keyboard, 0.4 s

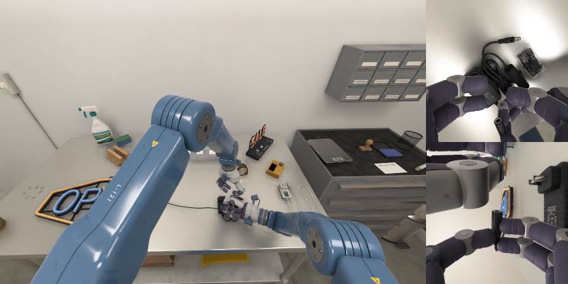R 35 632 409, -92 4 39, 7 99 8, 2, tips 0 -10 128, 12 10 130, -12 7 130. L 73 634 466, 11 99 -7, 77 -13 -63, 19, tips 0 18 129, 12 -17 130, -12 -18 130. Camera 1597, -1 61 79, 100 1 0

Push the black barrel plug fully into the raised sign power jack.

R> x2 L> d11 r2 w3 i1 e15
